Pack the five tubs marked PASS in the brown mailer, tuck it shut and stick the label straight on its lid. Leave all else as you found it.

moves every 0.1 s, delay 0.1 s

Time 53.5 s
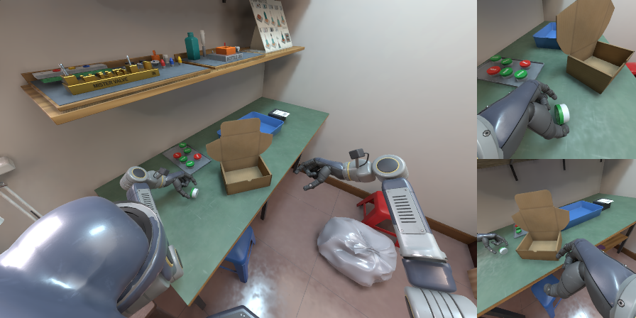C540 R556610350430570490486500599041t515508624i515585626m507543575r490540566l479539560e593605258 L444645367561578488483498402041t515492625i515415625m506457574r490460566l479460559e445634287 E531540

L498501499497502482500
L498501499498501482500
L498502499498501483500
L499501499498501487500
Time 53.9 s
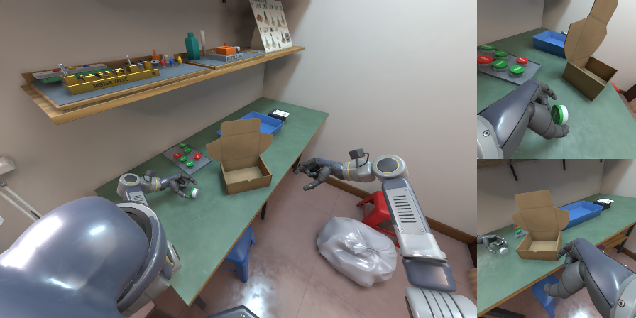C540 R556610350430570490486500599041t515508624i515585626m507543575r490540566l479539560e593605258 L444646366580558484480500402041t515492625i515415625m506457574r490460566l479460559e442632290 E531540

L500500499499500494500
L500499499
L500499499500500500500
hold
hold
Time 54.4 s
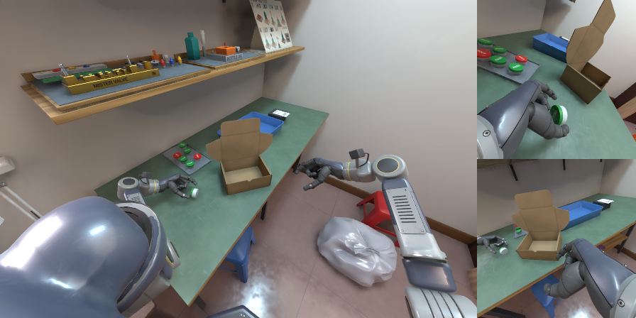C540 R556610350430570490486500599041t515508624i515585626m507543575r490540566l479539560e593605258 L444646367583553483480500402041t515492625i515415625m506457574r490460566l479460559e442632291 E531540

L502504500
L504508501500499500500t500497500i500503500
L504511500i500504500
L502511499i500503500
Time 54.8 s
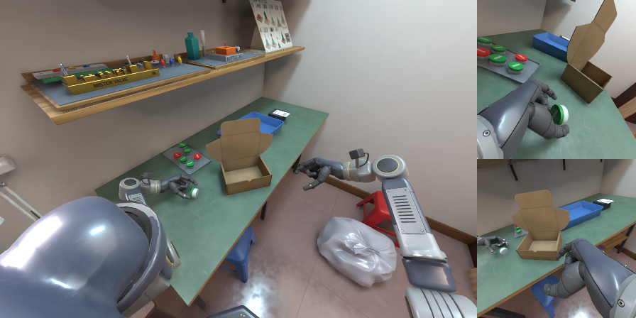C540 R556610350430570490486500599041t515508624i515585626m507543575r490540566l479539560e593605258 L445648367583553484481500402040t515491625i515416626m506457574r490460566l479460559e442632290 E531540

L500507499t500496500i500504500
Lt501491499i501509499m500500498r500500497l500500498
Lt500499500i500502500m499500500r500500499l500501500
Lt500499500i500503500m500500501r500500501
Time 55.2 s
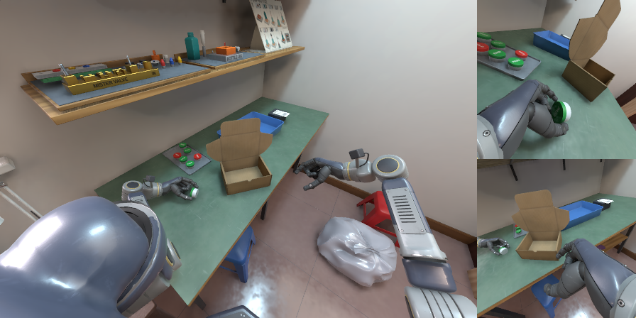C540 R556610350430570490486500599041t515508624i515585626m507543575r490540566l479539560e593605258 L445651367584553484481500402030t515484624i516424625m506457573r490460565l479460558e443632290 E531540

Lt500497500i500504500r500500502
Lt500496500i500505500l500500501
Lt500495500
Lt500498500
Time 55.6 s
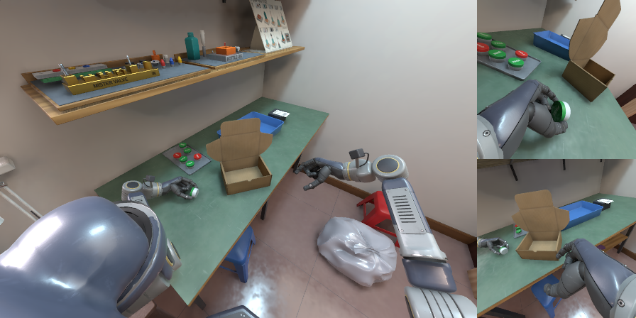C540 R556610350430570490486500599041t515508624i515585626m507543575r490540566l479539560e593605258 L445651367583553484481500402028t515483624i515426625m506457575r490460566l479461560e443632290 E531540

Lt500492499i500508499m500500498r500500498l500499498
Lt500487498i501513497m500500497r500500497l501500497
Lt501486498i502514497
Lt501485497i502515497m500500497r500500497l501499497
Lm500500497r500500497l501499497
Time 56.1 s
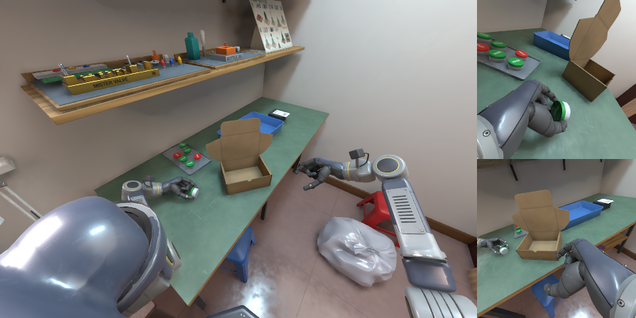C540 R556610350430570490486500599041t515508624i515585626m507543575r490540566l479539560e593605258 L445651367583553484481500402026t515482624i515427625m507457572r490460564l479461557e443632290 E531540

Lm500500497
Lm500500497r500500497l500500498
hold
L500496498m500500497r500500497l500500498
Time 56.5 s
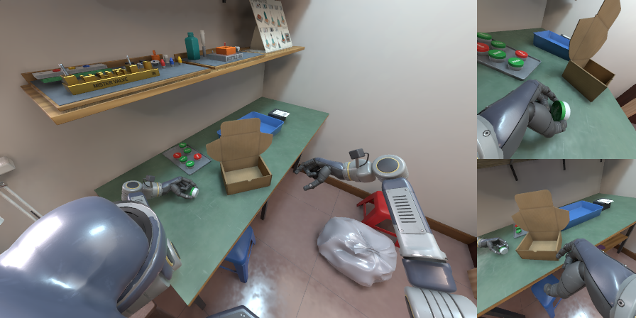C540 R556610350430570490486500599041t515508624i515585626m507543575r490540566l479539560e593605258 L445651367583553484481500402025t515482624i515427625m507456568r490460560l479460554e443632290 E531540

L500482499
L501468499500499501500m500500497r500499498l500499498e496499501
L506464501500498503500
L512466504500498505500
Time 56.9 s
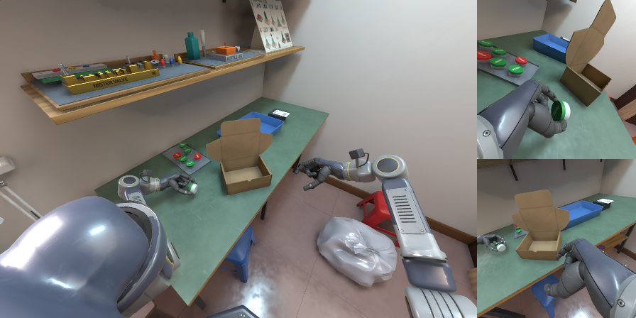C540 R556610350430570490486500599041t515508624i515585626m507543575r490540566l479539560e593605258 L446640368582555485483499402025t515482624i515427625m507456565r491459558l479459552e442632290 E531540

L520470509499496508500m500499498r499499499l500499499
L527475513498493512500
L532478515498492514500
L534480516498492514500r500498499
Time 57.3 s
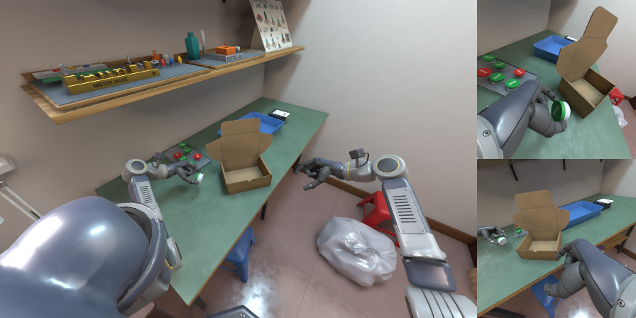C540 R556610350430570490486500599041t515508624i515585626m507543575r490540566l479539560e593605258 L457629374573568490492494400026t515481624i515427625m507455563r490459557l478458551e444632292 E531540

L535484515498491515500
L536487514498491515500
L538491514498492515500
L539495514498492515500
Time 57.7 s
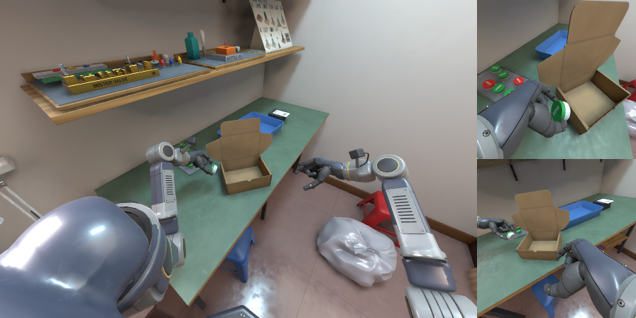C540 R556610350430570490486500599041t515508624i515585626m507543575r490540566l479539560e593605258 L472624381556583496507490401026t515481624i515427625m507455563r490457556l478458551e447630298 E531540

L540498513498491515500
L541499512498491515500
L541500512498491515500
L541501513499491515500e516482528
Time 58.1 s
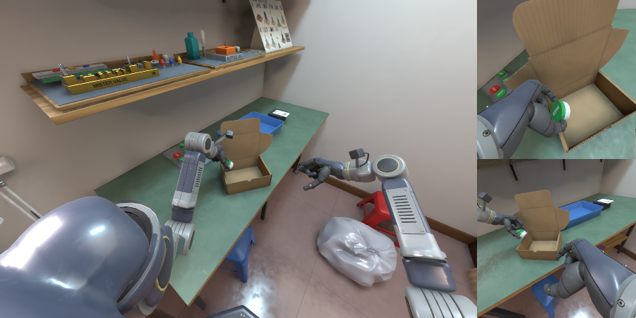C540 R556610350430570490486500599041t515508624i515585626m507543575r490540566l479539560e593605258 L489624388536593499522490403026t515481624i515427625m507455563r490457556l478458551e453625308 E531540

L540501513498492515500
L540501513498492515500
L541501513498491515500
L541501513498491515500
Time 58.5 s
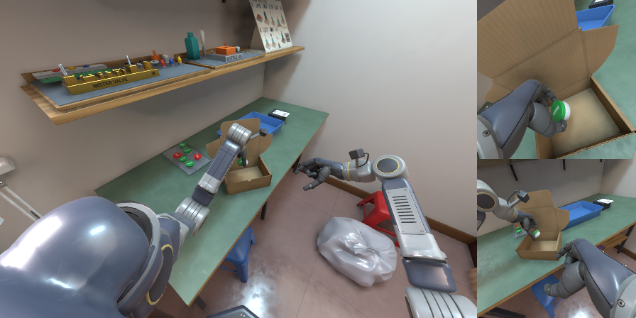C540 R556610350430570490486500599041t515508624i515585626m507543575r490540566l479539560e593605257 L507626394513599499537494407026t515481624i515427625m507455563r490457556l478458551e464615320 E531540

L539501512499492514500
L535500511499493513500
L522500506499495508500
L508499502500498503500
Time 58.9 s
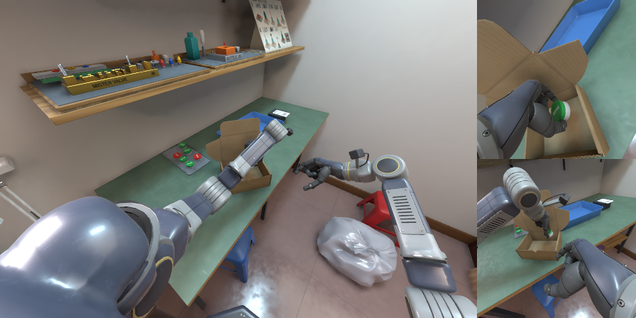C540 R556610350430570490486500599041t515508624i515585626m507543575r490540566l479539560e592605257 L520626399495600497547500412026t515481624i515427625m507455563r490457556l478458551e480602327 E531540

L501500500
hold
L499500499500500500500
hold
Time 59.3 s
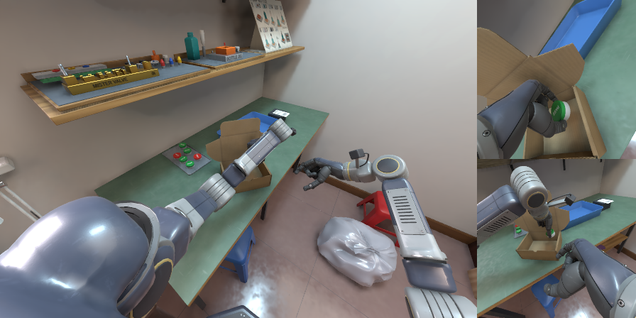C540 R556610350430570490486500599041t515508624i515585626m507543575r490540566l479539560e593605257 L521626399494600497547500412026t515481624i515427625m507455563r490457556l478458551e481601328 E531540

L500502498
L499515498
L498528499
L498534499
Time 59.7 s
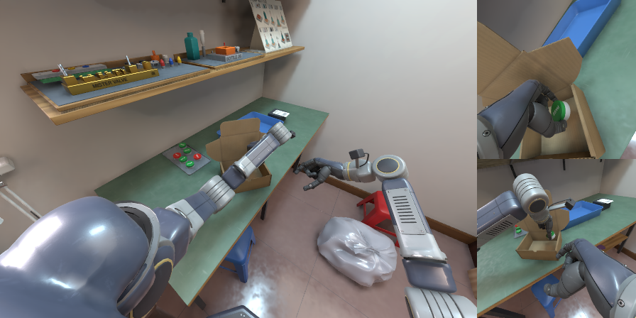C540 R556610350430570490486500599041t515508624i515585626m507543575r490540566l479539560e592605257 L521633399494600497547500412026t515481624i515427625m507455563r490457556l478458551e480604326 E531540

L499534499
L499531498
L500525498
L500519498
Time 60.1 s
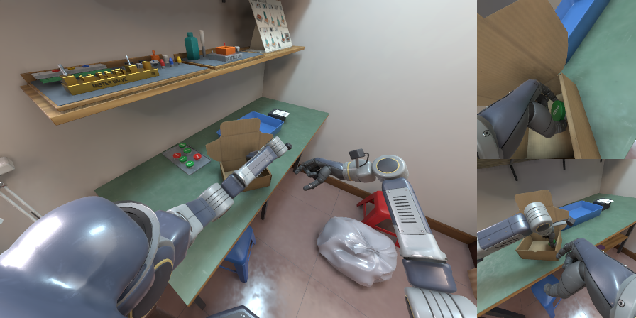C540 R556610350430570490486500599041t515508624i515585626m507543575r490540566l479539560e592605257 L520647399494600497547500412026t515481624i515427625m507455563r490457556l478458551e479608323 E531540

L499513499t501489499i501512498
L499506499t500496500i500504500
Lt500501500i500499500
Lt500502500i500498500
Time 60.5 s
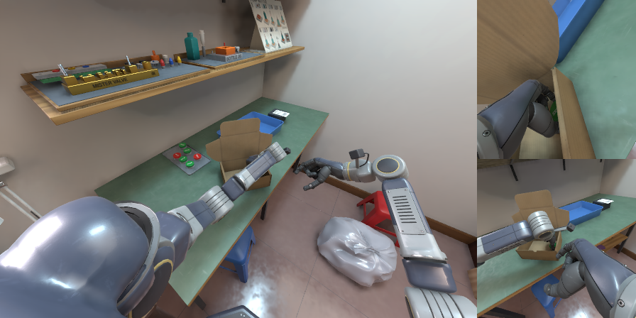C540 R556610350430570490486500599041t515508624i515585626m507543575r490540566l479539560e592605257 L520651399494600497547500412027t515483624i515426626m507455563r490457556l478458551e479609322 E531540

Lt500503500i500497500
Lt500504500i500496500
Lt500504500i500495500m500501505r500502504l500502504
Lt500502500m500502507r500501503l500501503
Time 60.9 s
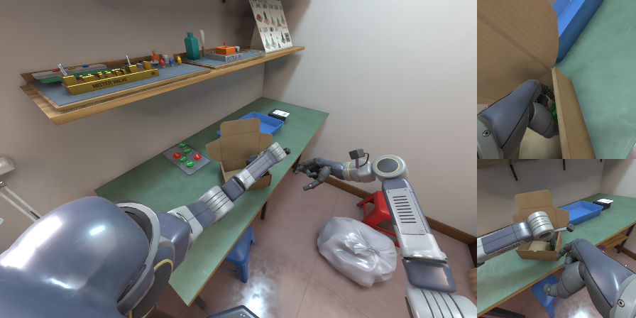C540 R556610350430570490486500599041t515508624i515585626m507543575r490540566l479539560e592605257 L520651399494600497547500412033t515487624i515422625m507456563r490457557l478459551e479609322 E531540

Lm500501509r500502507l501502506
Lm500500506
Lm500499504r500500504l500500503
Lm500499503r500500502l500500502
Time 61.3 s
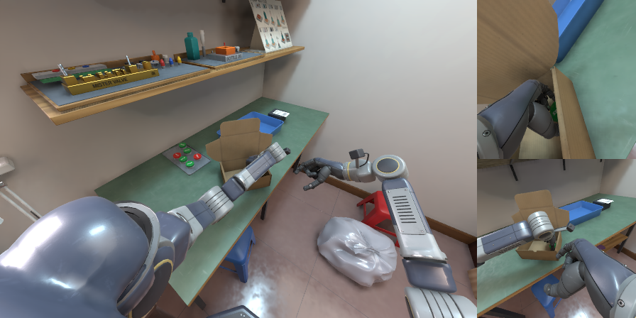C540 R556610350430570490486500599041t515508624i515585626m507543575r490540566l479539560e592605257 L520651399494600497547500412035t515487624i515420625m507457573r490459563l478460557e479609322 E531540

Lr500500502l500500502
hold
Lr500500502
L500496499
L500481499l500500501e500492507
L500464499
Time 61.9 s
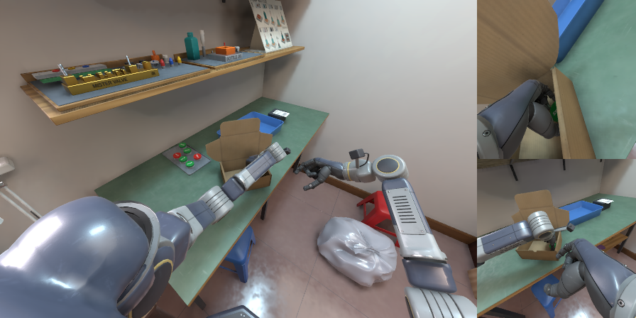C540 R556610350430570490486500599041t515508624i515585626m507543575r490540566l479539560e592605257 L520649399494600497547500412035t515487624i515420625m507456574r490459566l479461559e479608323 E531540

L498457498
L495459497500499500500t501504500i500496500r500501500
L484468494502496499500i500495500
L471479489505492497500t500504500
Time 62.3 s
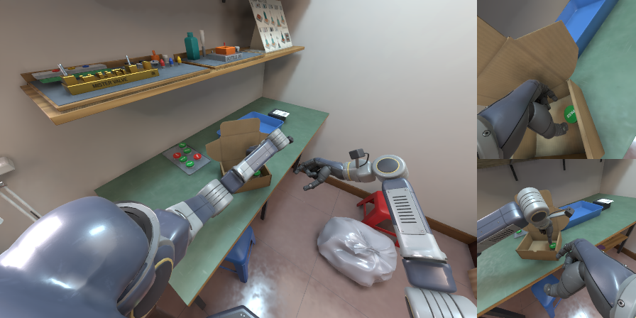C540 R556610350430570490486500599041t515508624i515585626m507543575r490540566l479539560e592605257 L519632399495600498549501413037t515489624i515418625m507456574r490460566l478461560e477605326 E531540

L457491484506489496500
L448497481507487495500
L445499480508485495500
L445500480509485495500e470525476
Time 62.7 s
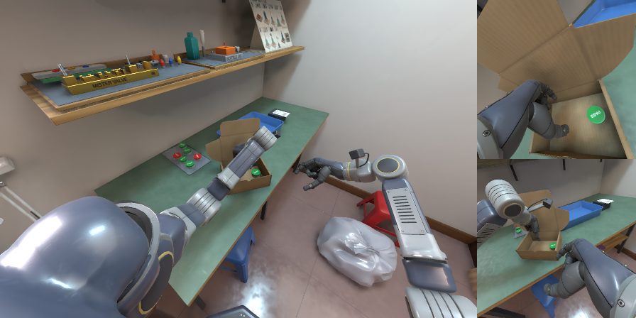C540 R556610350430570490486500599041t515508624i515585626m507543575r490540566l479539560e593605257 L500628392501600508563505423041t515491624i515415625m507456574r490460566l478461560e465617318 E531540

L446501481509486495500
L447502485508486495500
L449503493508485494500
L452504501508485494500
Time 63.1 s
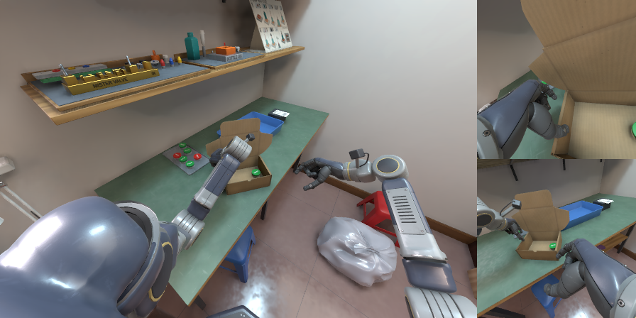C540 R556610350430570490486500599041t515508624i515585626m507543575r490540566l479539560e593605258 L476628386507597522580508440041t515491624i515415625m507456574r490460566l478461560e454627306 E531540

L455507510508485495500
L457509517509485495500
L459511525509486495500e491499500
L461511531509486495500e491495507
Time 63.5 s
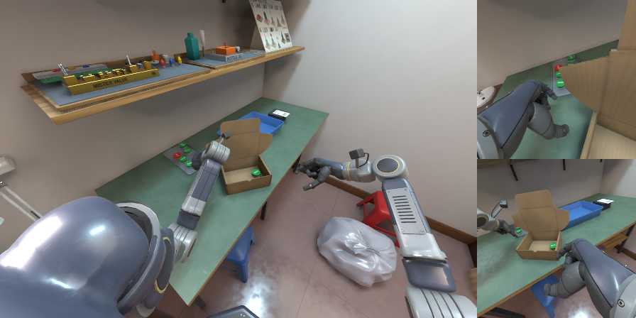C540 R556610350430570490486500599041t515508624i515585626m507543575r490540566l479539560e593605258 L456632392508593536592507461041t515491624i515415625m507456574r490460566l478461560e451629302 E531540

L462511533509486495500
L462512533509486495500
L463512532509486495500
L467510529508487495500
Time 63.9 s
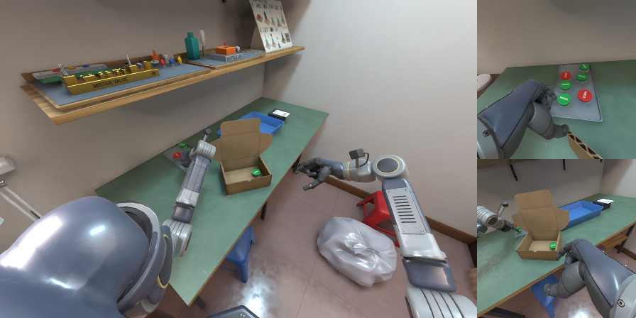C540 R556610350430570490486500599041t515508624i515585626m507543575r490540566l479539560e593605257 L438637408506587550598503482041t515491624i515415625m507456574r490460566l478461560e449625307 E531540

L480505519505492497500
L493501507503496499500
L499499501
hold
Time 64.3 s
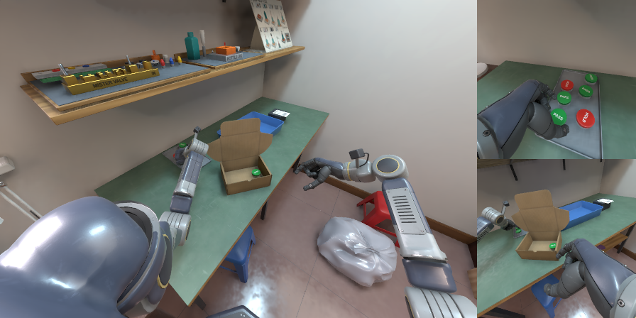C540 R556610350430570490486500599041t515508624i515585626m507543575r490540566l479539560e593605257 L431640415504583556600500493041t515491624i515415625m507456574r490460566l478461560e448623310 E531540

hold
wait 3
L501498498
hold
hold
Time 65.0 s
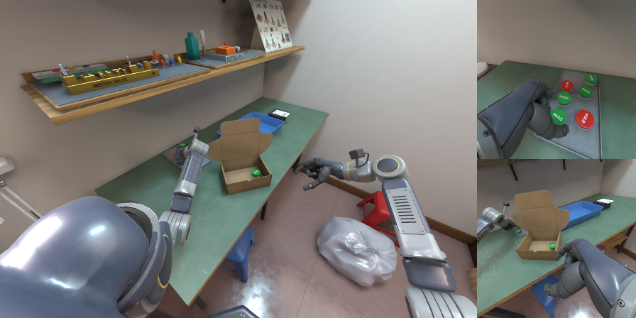C540 R556610350430570490486500599041t515508624i515585626m507543575r490540566l479539560e593605257 L431640415504583556600500493041t515491624i515415625m507456574r490460566l478461560e448623310 E531540

hold
L499506497505500500500
L499513496511500499500
L499518496510500499500
